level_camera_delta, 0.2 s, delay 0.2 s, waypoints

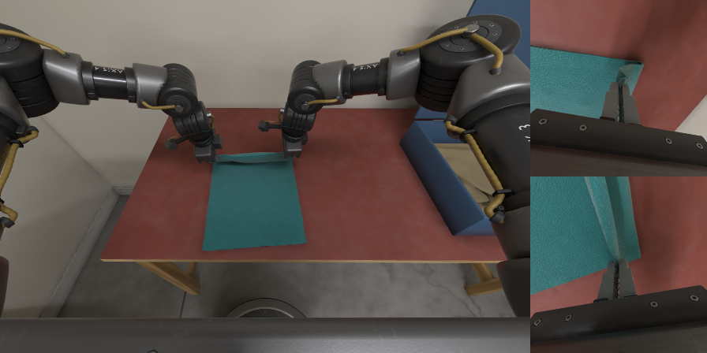R 72 496 493, -5 95 32, -6 -32 95, 4. L -170 497 475, 2 95 31, -7 -31 95, 4. Base. Head 0 52. Camera 578, 0 79 62, 100 0 0

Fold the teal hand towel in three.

R500502502499500500497 L500502502500500500498 B459500500 E501500
